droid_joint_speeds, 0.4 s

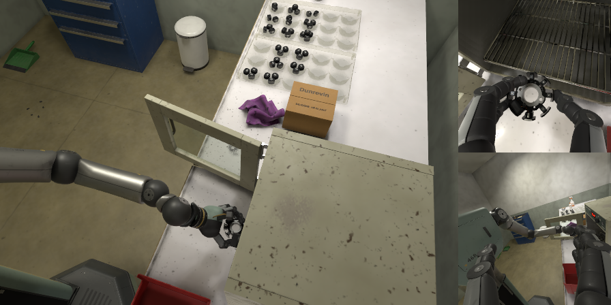R joints 52 52 -27 106 -64 56 165, 450 -105 602, -29 95 -7, 93 26 -27, 126, tips 0 -75 145, 23 74 147, 0 74 147, -23 74 147. L joints 10 32 -5 86 -21 -54 134, 657 447 146, 62 23 -75, 23 -97 -10, 71, tips 0 38 145, 23 -20 144, 0 -51 147, -23 -45 146. Torso joints 886. Camera 745 177 1084, -18 49 -86, 95 31 -2

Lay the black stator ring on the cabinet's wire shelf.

[-0.01, 0.00, 0.01, 0.01, 0.00, 0.00, 0.01, 0.00, 0.000, 0.000, 0.000, 0.000, 0.000, 0.000, 0.000, 0.000, 0.000, 0.000, 0.000, 0.000, 0.67, -0.15, -0.34, -0.86, 0.18, 0.24, -0.21, 0.55, 0.000, 0.000, 0.000, 0.000, 0.000, 0.000, 0.000, 0.000, 0.000, 0.000, 0.000, 0.000, -0.001]
